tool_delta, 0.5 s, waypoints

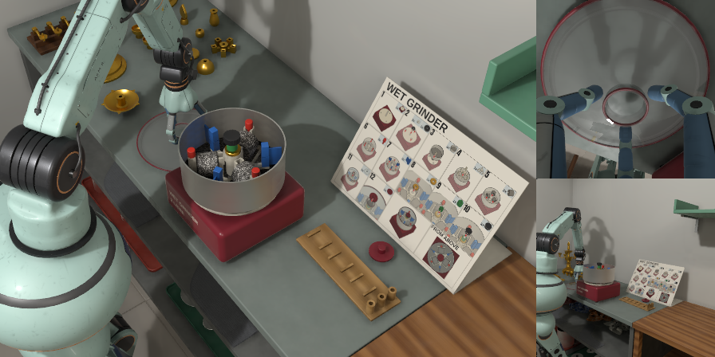R -224 1322 1430, 0 100 0, 64 0 -77, 64, tips 0 -40 147, 34 20 147, -34 20 147. Base. Camera 1365, 0 73 69, 100 0 0

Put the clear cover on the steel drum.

R500500501500500500487t500506500i495497500m505497500 B500500500
